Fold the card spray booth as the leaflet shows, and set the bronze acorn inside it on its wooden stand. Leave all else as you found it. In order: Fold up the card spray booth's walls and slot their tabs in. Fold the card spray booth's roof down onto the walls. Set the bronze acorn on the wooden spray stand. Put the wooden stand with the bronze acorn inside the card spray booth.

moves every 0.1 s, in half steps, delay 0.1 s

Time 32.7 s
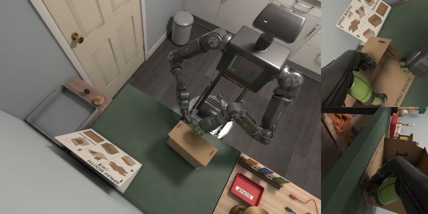C566 R542789337452562437580500440004t515530623i520550625m505549625r488549622l472552609e533754455 L565747325495600493595507531073t515497624i520408625m504410626r488409622l472407608e650744316

R517472525t499489501m500519500 L502448500500502500500
R526462539502502500500t499498501i500511501m499510499r500511500l500513499 L502440498500504500500
R523450553506506496500r500506499l501507499e508494540 L502428496500506500500
R513440559508510492500t500502500i500503500 L502420494500506500500e476440473
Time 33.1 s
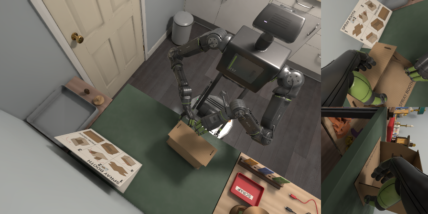C566 R545783344452563438579500439044t515516625i521575625m505575626r488574622l471576610e533753459 L565735325495600493596507529073t515497624i521409625m504410626r488409622l472407608e645738314

R499438560511514489500 L500418492500506500500e488422463
R487440553515518489500 L500426492500506500500e498418462
R482450541513516489500 L502440494500506500500e499438476
R486464529510512491500 L504458496500504500500e503460484
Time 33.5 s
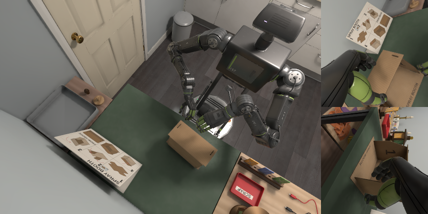C566 R545772356452570448573499431045t515517624i521576625m504577626r488577622l472579610e531748467 L564720323494600493597507525073t515497624i521409625m504410626r488409622l472407608e642723307

R493480514 L502476498e500474492
hold
hold
hold
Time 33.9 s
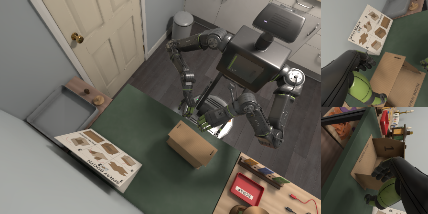C566 R543767360452574453569499428045t515517624i521576625m504577626r488577621l472579610e529745469 L564714322495600494597507523073t515497624i521409625m504410626r488409622l472407608e642716305

hold
hold
L504500500
hold
hold
L504498500
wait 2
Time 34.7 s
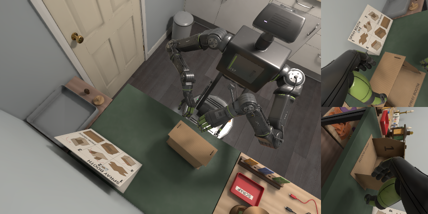C566 R543767360452574453569500428045t515517624i521576625m504577626r488577621l472579610e529745469 L564714322494600494597507523073t515497624i521409625m504410626r488409622l472407608e642717305

B501496499
B503488497
R500500500 B505479495
B507471492
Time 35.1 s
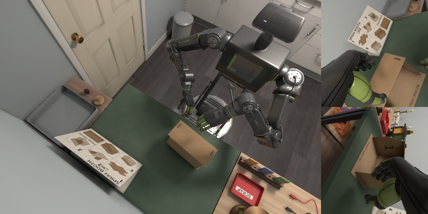C566 R540767361451574454569500427045t515517624i521577625m504577626r488577621l472579610e527745470 L562714323494600494597507523073t515497624i521409625m504410626r488409622l472407608e640717306

B509463490
B511457488
B512451487
B513447486
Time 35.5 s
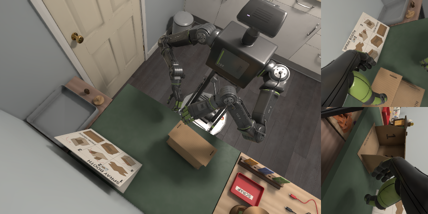C566 R522768371450574455566500425045t515517624i521577625m504577626r488577621l472579610e515745479 L542714333494600494598507520073t515497624i521409625m504410626r488409622l472407608e622717312

B514443485
B515440484
B515439484
B515439484
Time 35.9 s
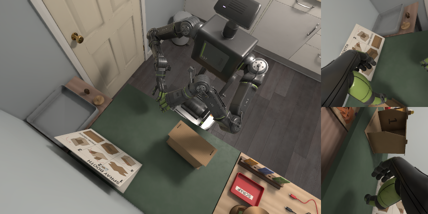C566 R496767387448574458563500422045t515517624i521577625m504577626r488577621l472579610e495745495 L515714348494600494599507515073t515497624i521409625m504410626r488409622l472407608e595717323

B514440484
B514442485
B513446486
R504496500 B512451487
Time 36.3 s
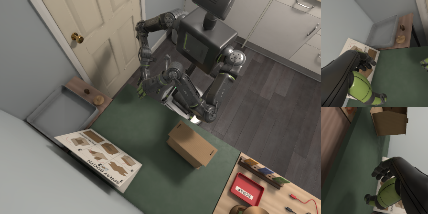C566 R471767405446574460559499419045t515517624i521577625m504577626r488577621l472579610e474745513 L487714366494600494599507510073t515497624i521409625m504410626r488409622l472407608e566717337

L506498498 B511456488
B509463490
B507470492
B505478494
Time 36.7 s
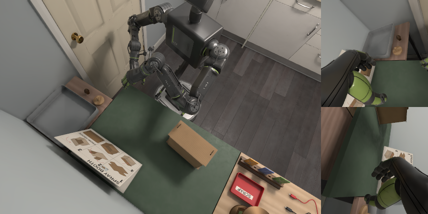C566 R453767419445574462556499417045t515517624i521577625m504577626r488577621l472579610e459745527 L468714378494600494600507507073t515497624i521409625m504410626r488409622l472407608e545717347

B504486497
hold
hold
hold
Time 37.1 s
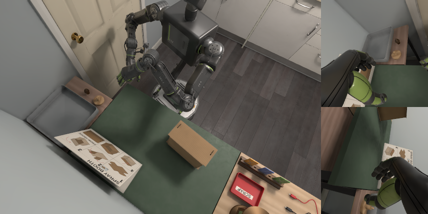C566 R449767422445574462556499417045t515517624i521577625m504577626r488577621l472579610e454745532 L463714382494600495600507506073t515497624i521409625m504410626r488409622l472407608e538717351

hold
hold
hold
hold
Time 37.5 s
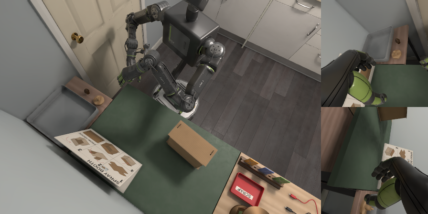C566 R449767422444574462556500417045t515517624i521577625m504577626r488577621l472579610e454745532 L464714382493600495600507506073t515497624i521409625m504410626r488409622l472407608e538717351

hold
hold
R486500495500502500500
R463504490500504500500
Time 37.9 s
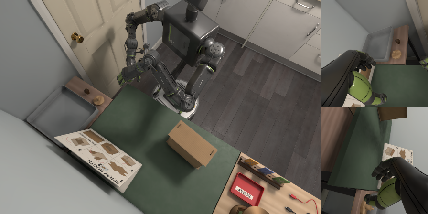C566 R449767422444574462556500417045t515517624i521577625m504577626r488577621l472579610e454745532 L464714382493600495600507506073t515497624i521409625m504410626r488409622l472407608e538717351

R439508485500506500500
R421510481500508500500
R407512477500510500500
R400514476500510502500
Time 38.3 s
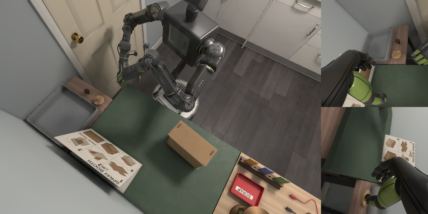C566 R433770418443575466551500414045t515517624i521577625m504577626r488577621l472579610e451743529 L464714382493600495600507506073t515497624i521409625m504410626r488409622l472407608e538717351

R398514474500510502500
R398514474500510500500
R400512474500510500500
R400512476500510502500
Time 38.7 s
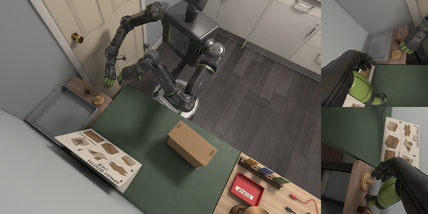C566 R410773413440575471544500410045t515517624i521577625m504577626r488577621l472579610e446742521 L464714382493600495600507506073t515497624i521409625m504410626r488409622l472407608e538717351

R407512477500510502500
R415512479500510500500
R435508484498508500500
R455504489498506502500
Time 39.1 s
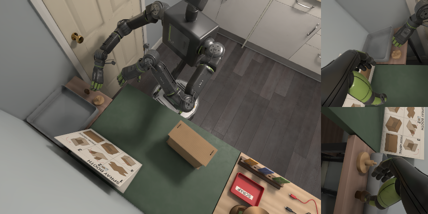C566 R390777409439575475538500407045t515517624i521577625m504577626r488577621l472579610e442742510 L463714382493600495600507506073t515497624i521409625m504410626r488409622l472407608e538717351

R480500495
hold
hold
hold
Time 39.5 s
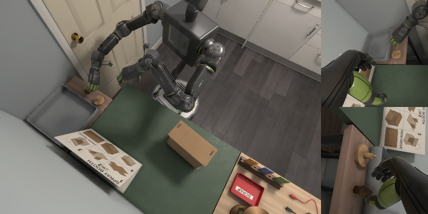C566 R385777408437574476536500407045t515517624i521577625m504577626r488577621l472579610e441741507 L464714382493600495600507506073t515497624i521409625m504410626r488409622l472407608e538717351

R502498500
R498500498
R492506496
R484514495
R476522493502500500500
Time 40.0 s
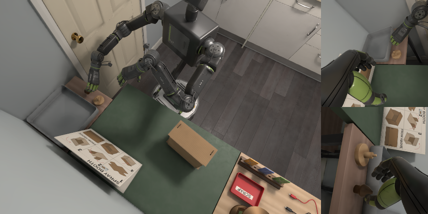C566 R384778407437574476536500407045t515517624i521577625m504577626r488577621l472579610e441741506 L464714382493600495600507506073t515497624i521409625m504410626r488409622l472407608e538717351

R471526492
R475524489500500500500
R482522493t500506500i500496500m500494500r500495500l501496500
R488514495
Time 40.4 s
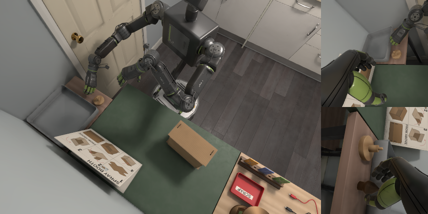C566 R378784406438574476536500407045t515517624i521577625m504577626r488577621l472579610e441742500 L463714382493600495600507506073t515497624i521409625m504410626r488409622l472407608e538717351

R494506498i500496500r500495500
Rt500505500i500496500m500494500r500495500l500497500
Rt500504500i500496500m500494500r500495500l500496500
Rt500504500i500496500m500494500r500495500
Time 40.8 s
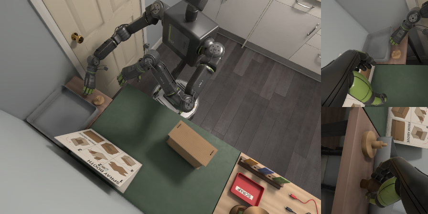C566 R376786405438574476536500407033t515523624i521572625m504570626r488571621l473575610e441742497 L464714382493600495600507506073t515497624i521409625m504410626r488409622l472407608e538717351

Rt500504499i500499500m500499499r500495500l500494500
Rt501513497i500496499m500498498r500497500
Rt502521494i500492498m500496498
Rt502521494i500490498m500494498
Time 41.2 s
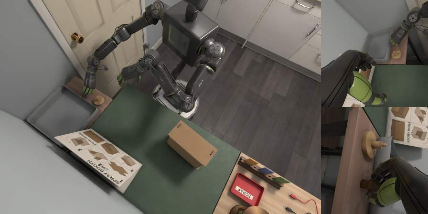C566 R376786405438574476536500407030t515524624i521571625m504569626r488565622l473569610e441742497 L464714382493600495600507506073t515497624i521409625m504410626r488409622l472407608e538717351

Rt502520494i500488497m500492497r500499500l500498500
Rm500491497
hold
Rr500499500
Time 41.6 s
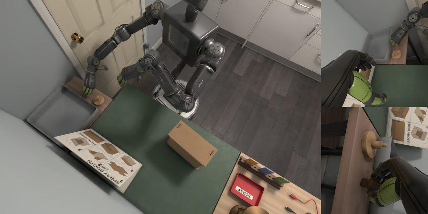C566 R376786405438574476536500407028t515527624i521570625m504569625r488564621l473566610e441742497 L464714382493600495600507506073t515497624i521409625m504410626r488409622l472407608e538717351

hold
hold
R504488502
R506476504
R510462501
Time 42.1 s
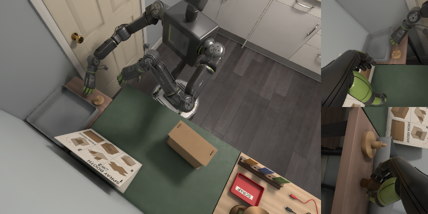C566 R376785405438574476536500407028t516527624i521570625m503568625r488563621l473566610e441742498 L463714382493600495600507506073t515497624i521409625m504410626r488409622l472407608e538717351

R518452499
R530444492500502502500
R541442482
R552450469500504502500
